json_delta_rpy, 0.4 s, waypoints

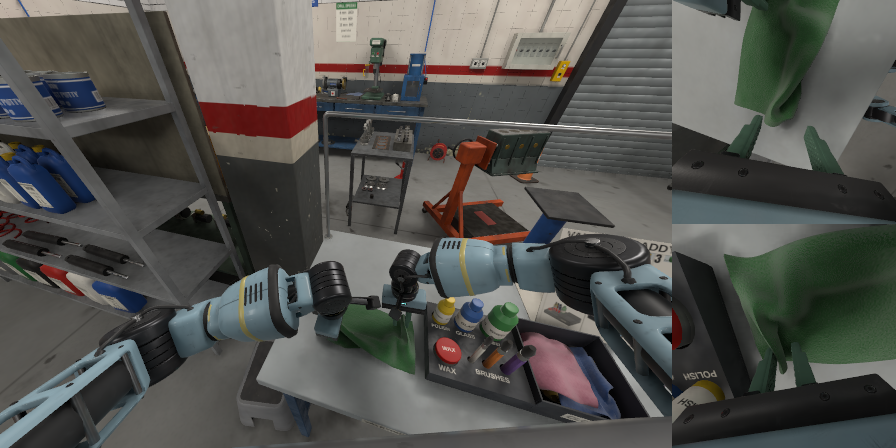R 429 -214 823, -13 -7 -99, 31 94 -11, 22. L 387 -18 916, 20 -6 -98, -93 30 -21, 59. Base. Camera 96 -5 1455, 79 -4 -62, -5 -100 0

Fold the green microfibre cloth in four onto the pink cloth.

{"right": {"position": {"x": 0.8, "y": 0.6, "z": 9.0}, "rotation": {"roll": 1.5, "pitch": -0.6, "yaw": 0.0}, "grip": 0.22}, "left": {"position": {"x": 2.6, "y": 1.0, "z": -11.8}, "rotation": {"roll": -1.2, "pitch": -4.1, "yaw": 0.1}, "grip": 0.50}, "base": {"forward": -0.1, "left": -0.1, "turn_left": 0.0}}
